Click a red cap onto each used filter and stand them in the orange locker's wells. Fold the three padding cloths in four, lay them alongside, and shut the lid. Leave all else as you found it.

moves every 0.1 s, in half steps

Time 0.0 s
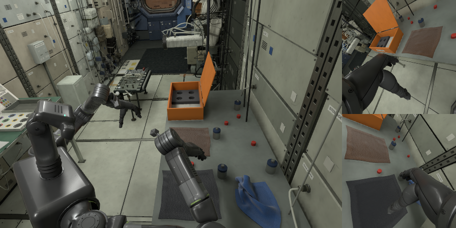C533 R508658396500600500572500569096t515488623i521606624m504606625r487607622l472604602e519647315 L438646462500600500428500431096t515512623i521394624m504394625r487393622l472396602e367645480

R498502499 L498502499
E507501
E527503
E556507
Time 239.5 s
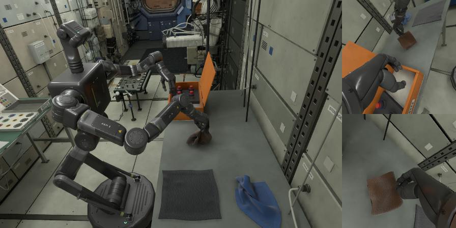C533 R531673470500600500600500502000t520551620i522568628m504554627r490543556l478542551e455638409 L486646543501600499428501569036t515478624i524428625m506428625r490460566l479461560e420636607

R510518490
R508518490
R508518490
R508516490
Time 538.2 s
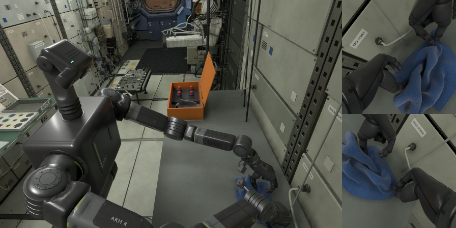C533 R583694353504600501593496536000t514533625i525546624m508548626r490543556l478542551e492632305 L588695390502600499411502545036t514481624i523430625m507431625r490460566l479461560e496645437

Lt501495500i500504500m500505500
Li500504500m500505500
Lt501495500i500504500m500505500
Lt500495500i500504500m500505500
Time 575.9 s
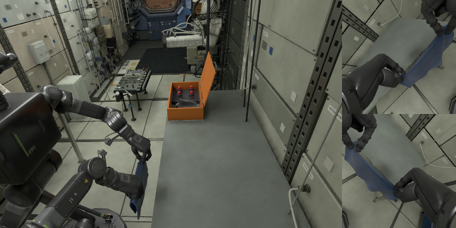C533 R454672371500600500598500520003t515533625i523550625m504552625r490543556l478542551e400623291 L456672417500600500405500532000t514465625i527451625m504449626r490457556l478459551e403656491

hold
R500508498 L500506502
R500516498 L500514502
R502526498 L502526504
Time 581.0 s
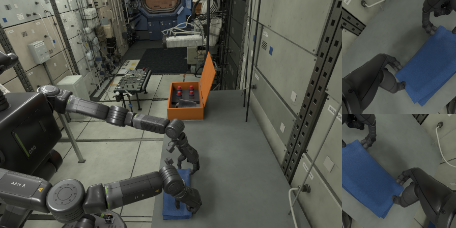C533 R503689367473596501594527520040t515519624i524574625m506575625r490540566l479539559e420624334 L506688414473596502409474532040t515481624i524426625m506426625r490460566l479461560e426634454

R500490500500500498500t500494500i500506500m500506500 L498494500
R500476500500500496500t500491500i500509500m500509500 L498486500500500498500
R500458502499500492500 L500476500500500494500
R498450506501498490500 L500470502500500494500
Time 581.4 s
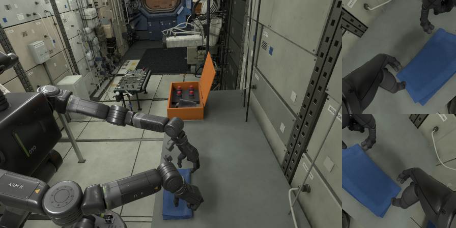C533 R503683368476597501595523520057t515511624i524583625m506583625r490540566l479539559e420622331 L506685414475597502408476532040t515481624i524426625m506426625r490460566l479461560e426634456

R493454513501488488500 L500464506500500494500
R489466515503476488500 L499462510500500494500
R485478517503468488500 L497464518500500494500
R485484517503466490500 L494468524500498494500
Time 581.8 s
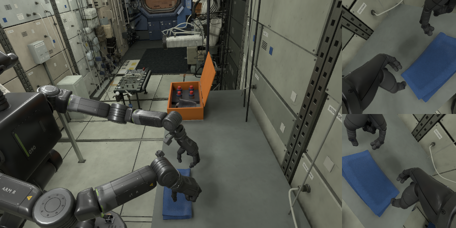C533 R502676371484599500592515536058t515511624i524583625m506584625r490540566l479539559e419621324 L507678416479598502407480532040t515481624i524426625m506426625r490460566l479461560e426634460

R483488519503464490500e495498482 L490470531499498492500
R483488519503462490500e493498482 L488474535499500490500
R481488521503462490500e493500484 L489476537499500490500
R481488521505464490500 L488476535499500492500
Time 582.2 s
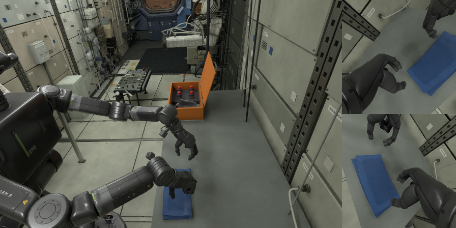C533 R499674374491600498581508558058t515511624i524583625m506584625r490540566l479539559e418621320 L505672423486599501406486531040t515481624i524426625m506426625r490460566l479461560e424637469

R481490521505462490500 L488476535500500494500
R481494521503462490500 L488476535500500494500
R483496521503464490500 L488476535500498494500e493494539
R484498523503464492500 L488478535498498494500
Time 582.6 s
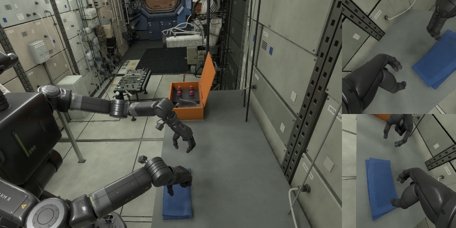C533 R497672379499600500564501577058t515511624i524583625m506584625r490540566l479539559e417623319 L503667430490599501405490531040t515481624i524426625m506426625r490460566l479461560e422637477

R486500523504462496500 L488478535500500494500
R486504525504462498500 L488478535500500494500
R488506527502462500500 L490476535500500494500
R490508527502460500500 L490476535500500494500
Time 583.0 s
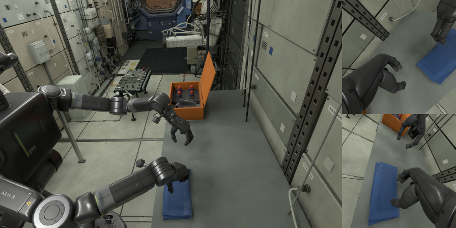C533 R494673384500600501542499591058t515511624i524583625m506584625r490540566l479539559e418625323 L502662437494600500405495531040t515481624i524426625m506426625r490460566l479461560e419637485

R492510527502460500500 L488476535500500494500
R492512525502462498500 L488478535500500494500
R490510523502464498500 L488478531500500494500
R491508519502468498500 L490482527
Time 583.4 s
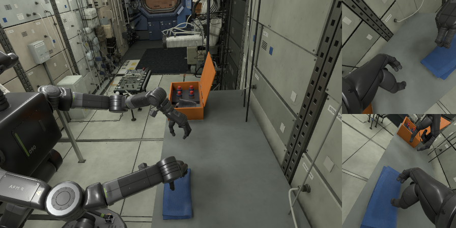C533 R493675389500600503517497598058t515511624i524583625m506584625r490540566l479539559e420625333 L500658444499600500405499531040t515481624i524426625m506426625r490460566l479461560e416637491

R493506515502476500500 L491486521500498496500
R495506510500482500500 L493488515
R494504506500490500500
R496502500
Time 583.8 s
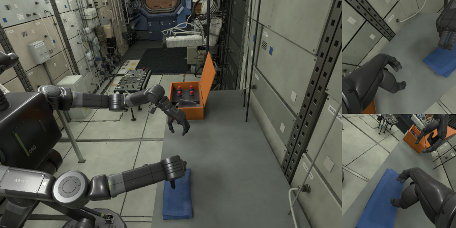C533 R493676391500600504507496600058t515511624i524583625m506584625r490540566l479539559e421623342 L500656447500600500405500530040t515481624i524426625m506426625r490460566l479461560e415637494

L498500498
hold
hold
hold
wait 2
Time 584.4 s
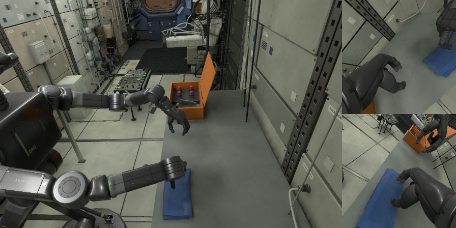C533 R493676391500600503507497600058t515511624i524583625m506584625r490540566l479539559e421623341 L500656447500600500405500530040t515481624i524426625m506426625r490460566l479461560e415637494

L498500496
R496500496
hold
hold
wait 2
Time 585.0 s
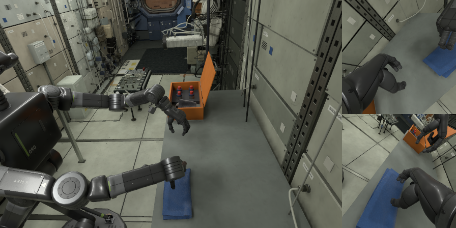C533 R493676391500600503507497600058t515511624i524583625m506584625r490540566l479539559e421623341 L500656447500600500405500530040t515481624i524426625m506426625r490460566l479461560e415637494

R492500499 B502500500
R486500499 B505500500
R480502499 B508500500
R476504500 B511500500
